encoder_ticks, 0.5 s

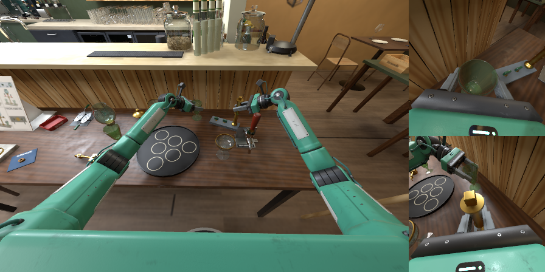R joints 46 30 -28 82 -95 69 -45, 739 -163 143, 33 79 -51, 92 -39 -1, 22. L joints 52 17 -40 67 -111 50 -31, 826 53 91, 52 -68 -52, -79 -61 0, 69. Torso joints 579. Base. Camera 136 1 588, 67 1 -75, 1 -100 0
2571,2385,1729,2978,969,2832,1536,22,2642,2241,1588,2816,783,2613,1692,69,579,0,0,2048

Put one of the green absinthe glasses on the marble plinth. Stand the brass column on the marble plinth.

2598,2391,1728,2996,971,2850,1572,0,2654,2254,1603,2852,771,2648,1725,59,578,0,0,2048
